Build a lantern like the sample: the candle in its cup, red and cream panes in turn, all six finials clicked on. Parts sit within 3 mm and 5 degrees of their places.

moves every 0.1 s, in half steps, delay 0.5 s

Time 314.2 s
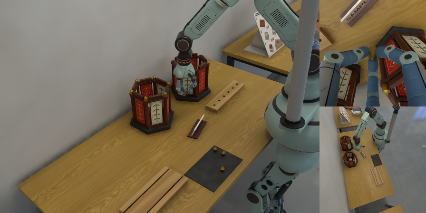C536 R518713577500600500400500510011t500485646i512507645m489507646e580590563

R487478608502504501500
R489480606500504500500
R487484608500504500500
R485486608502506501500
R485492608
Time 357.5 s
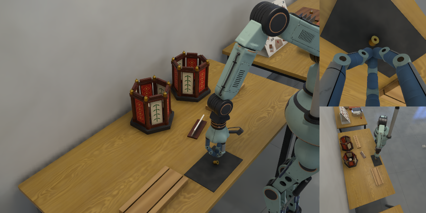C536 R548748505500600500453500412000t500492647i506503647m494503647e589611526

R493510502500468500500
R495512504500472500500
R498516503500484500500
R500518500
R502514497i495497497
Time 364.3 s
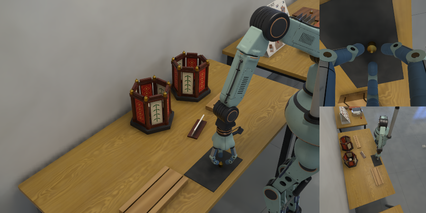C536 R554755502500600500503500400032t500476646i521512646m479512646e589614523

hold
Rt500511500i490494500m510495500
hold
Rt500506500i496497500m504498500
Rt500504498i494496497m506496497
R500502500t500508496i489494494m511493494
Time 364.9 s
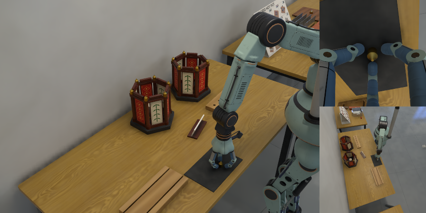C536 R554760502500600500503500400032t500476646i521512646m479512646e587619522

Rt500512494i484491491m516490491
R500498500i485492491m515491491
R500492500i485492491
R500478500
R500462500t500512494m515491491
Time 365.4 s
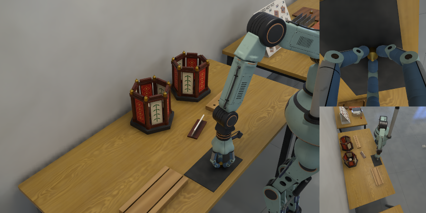C536 R554760502500600500503500400014t500485646i513507646m487508646e587619522

R498452516500498500500m515491490
R498446543i484491490m516490490
R497446568500496500500t500513493
R496448586
R496450596501496498500
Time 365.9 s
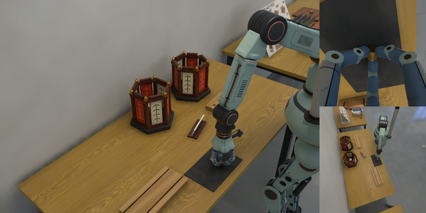C536 R554756502500600500503500400012t500485646i512507646m488507646e588617522

R495452601501494498500
R495456601
R494458602502496501500
R494460602502494501500
R494462602501494498500
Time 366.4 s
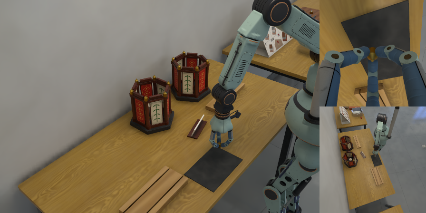C536 R553742518500600499506499400012t500486645i512507646m488507646e592605533

R494462602501494498500
R493462604
R495464604502496501500
R495464604503494500500
R495466604501494498500
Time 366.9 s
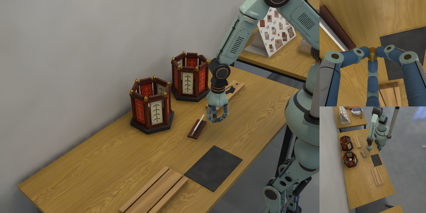C536 R552730546500600499511499401012t500486645i512507646m488507646e598595551

R494468605500494500500
R493468607502494501500
R494468605503496500500
R494470605503496500500
R493472607500494500500
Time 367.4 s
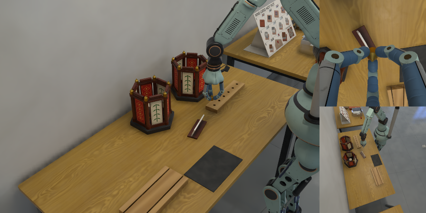C536 R551720575500600500516500401012t500486645i512507646m488507646e604590566

R493472607500494500500
R495474608502494501500
R493476607
R493476607503496500500
R493478610501494498500
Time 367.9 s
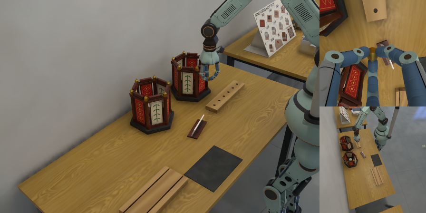C536 R549712604500600500521500402012t500486645i512507646m488507646e608590578

R493482610500494500500
R493488610502494501500
R493492610502494501500
R495504601
R496520586502496501500
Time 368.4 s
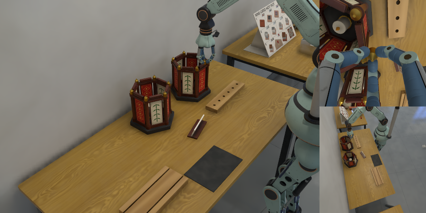C536 R548705633500600500526500403012t500486645i512507646m488507646e609595590

R497534558
R498542526m515489490
R499534504
hold
hold
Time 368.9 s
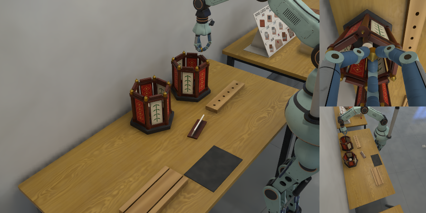C536 R547703662500600499530499405012t500486645i512507646m488507646e607608605

R500500500
hold
hold
R502500497
R502500494
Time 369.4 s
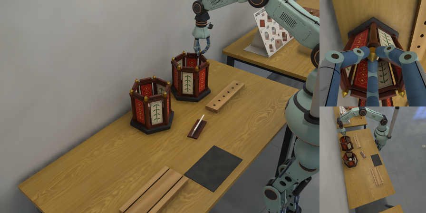C536 R546710667500600500531500405012t500486645i512507646m488507646e605617611

R501500496
R501504498
R500510500
R500512500
R500508500
hold
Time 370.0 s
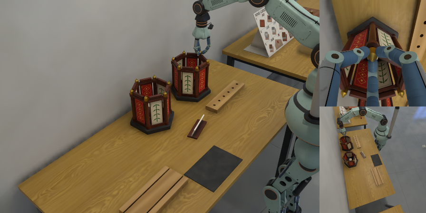C536 R547711666500600500531500405012t500486645i512507646m488507646e605616610

hold
hold
Rt500523485i473485479m527483478
Rt500535473i461478459m539477458
R500506500t500537469i459476453m542475451
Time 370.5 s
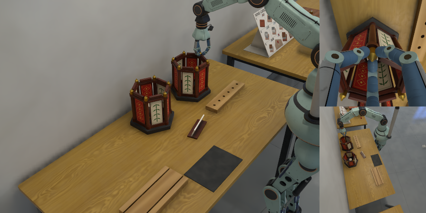C536 R547713666500600500531500405012t500486645i512507646m488507646e605617610

R500514500
R500520500
R500528500t500535471i459476454
R501534498m542475452
R501538498i459476453
R501540498
hold
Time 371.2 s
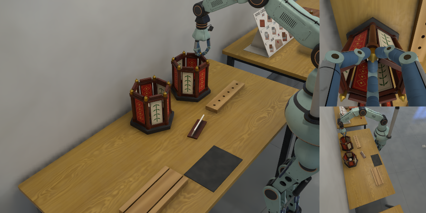C536 R547713666500600500531500405010t500488644i511506645m488507645e605617611

hold
R498520499
R498506499
R500504500
hold
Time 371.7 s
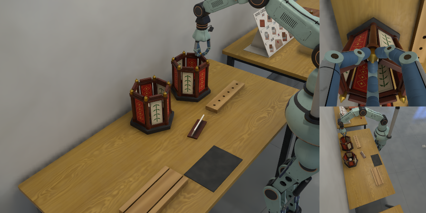C536 R547714667499600501531501405010t500487643i511506644m488507644e604617611

hold
hold
Rt500520488i474485481m526485481
Rt500499500i499500500m501500500
R500506500t500498500i501501500m499501500
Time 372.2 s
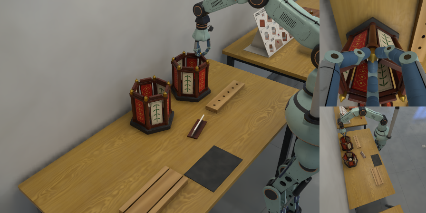C536 R547714666500600500531500405010t500487644i511506644m488507644e605617611

Rt500497500i503502500m497502500
Rt500490500i510506500m490506500
Rt500473502i524514501m477514501
Rt500463502i531518501m470517501
Rt500464501i532519501m468518501
Rt500478500m479512500
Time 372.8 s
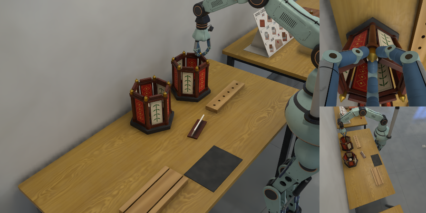C536 R547714666500600500531500405015t500484644i513507645m486508645e605617611

hold
hold
hold
hold
hold
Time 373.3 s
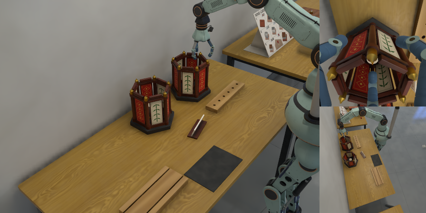C536 R547714666500600500531500405095t500442647i547527647m452527647e604617611

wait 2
R500498500
R500494500
R500482500
R500466500
R501450498
R501438496500504500500
R504442488498514499500
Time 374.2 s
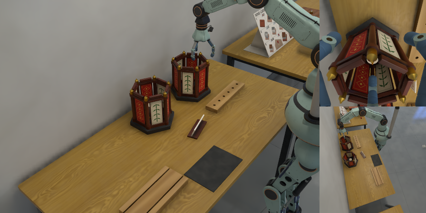C536 R547714666500600500531500405109t500437647i554531647m446531646e604617611

R505454479498528499500
R506468472500536500500
R507476468501538498500
R508478469498538499500
R510480470498538499500
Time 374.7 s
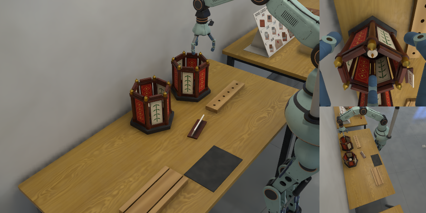C536 R547704666500600500530500405109t500437647i554531647m446531646e606613609

R510480470500538500500
R508482469500536500500
R505484469500538500500
R507484470498538499500
R510486470498538499500
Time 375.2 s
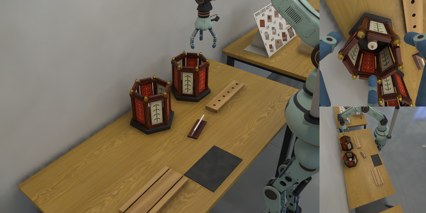C536 R548694659500600500499500400109t500437647i554531647m446531646e609604603

R510486470498538499500
R507486470500536500500
R505486469500538500500
R507488470500538500500
R510490470498538499500
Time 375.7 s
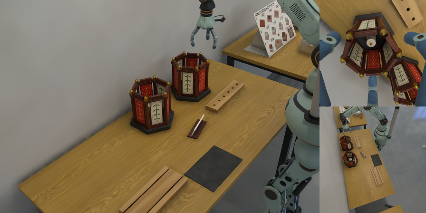C536 R551690651500600500464500407109t500437647i554531647m446531646e613596597

R509492472498536499500
R507496470498534499500
R505500479500526500500
R502500491500512500500
R501500498
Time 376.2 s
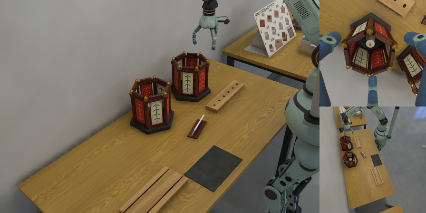C536 R553686642500600500433500425109t500437647i554531647m446531646e616590592

hold
hold
hold
hold
hold
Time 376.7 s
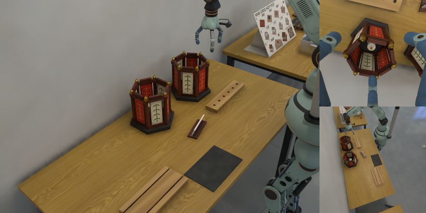C536 R554685636500600500416500445109t500437647i554531647m446531646e618587588

hold
hold
hold
hold
hold
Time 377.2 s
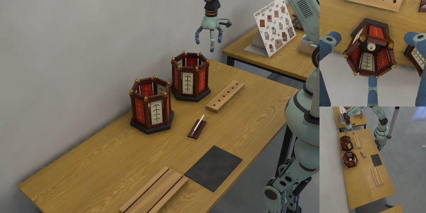C536 R555685636501600500417500445109t500437647i554531647m446531646e618587589

hold
hold
hold
hold
hold
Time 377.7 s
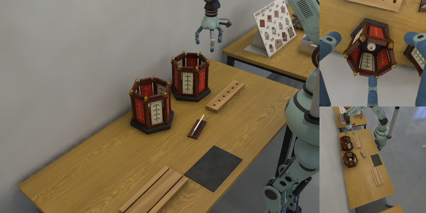C536 R555685636501600500417500445109t500437647i554531647m446531646e618587589

done
